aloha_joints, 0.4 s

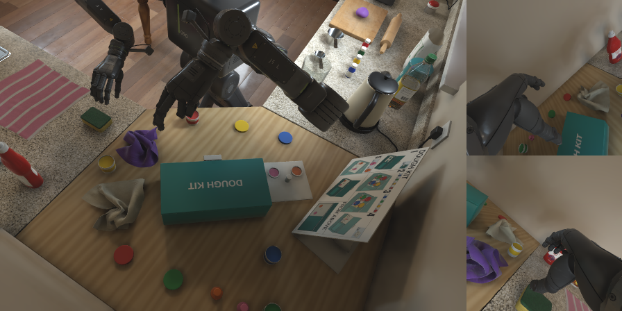R joints 93 53 -123 144 -13 -60 101, 378 -77 154, 48 28 -83, 72 42 56, 72, tips 15 3 124, 21 91 125, 4 91 125, -12 91 122, -28 92 108. L joints 119 69 -73 119 84 -93 50, 397 291 424, 17 0 -98, -98 0 -17, 96, tips 15 12 123, 24 -105 124, 6 -106 125, -10 -40 66, -22 -39 60. Torso joints 392. Base. Camera 696 642 988, -46 -27 -85, -67 74 12
[2.076, 1.206, -1.276, 2.085, 1.474, -1.622, 0.864, 1.00, 0.015, 0.012, 0.123, 0.024, -0.105, 0.124, 0.006, -0.106, 0.125, -0.010, -0.040, 0.066, -0.022, -0.039, 0.060, 1.619, 0.921, -2.140, 2.512, -0.219, -1.054, 1.771, 0.75, 0.015, 0.003, 0.124, 0.021, 0.091, 0.125, 0.004, 0.091, 0.125, -0.012, 0.091, 0.122, -0.028, 0.092, 0.108, 0.392, 0.000, 0.000, 0.000]

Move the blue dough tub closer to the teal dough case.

[1.997, 1.379, -1.294, 2.125, 1.426, -1.581, 0.818, 1.00, 0.015, 0.010, 0.124, 0.024, -0.103, 0.125, 0.006, -0.104, 0.125, -0.010, -0.040, 0.066, -0.022, -0.039, 0.060, 1.619, 0.921, -2.140, 2.512, -0.220, -1.054, 1.771, 0.76, 0.015, 0.003, 0.124, 0.021, 0.091, 0.125, 0.004, 0.091, 0.125, -0.012, 0.092, 0.122, -0.028, 0.093, 0.108, 0.392, 0.000, 0.000, 0.000]
